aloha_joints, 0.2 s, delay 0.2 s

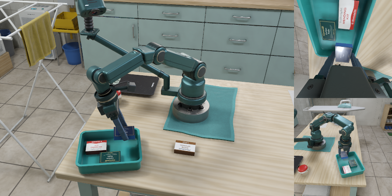R joints 38 53 49 10 93 34, 257 -204 80, -9 29 -95, -96 -30 0, 49. Camera 960 32 700, -81 -18 -55, -21 98 -1
[0.672, 0.917, 0.862, 0.174, 1.622, 0.585, 0.61]

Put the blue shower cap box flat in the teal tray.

[0.667, 0.929, 0.931, 0.173, 1.538, 0.576, 0.57]
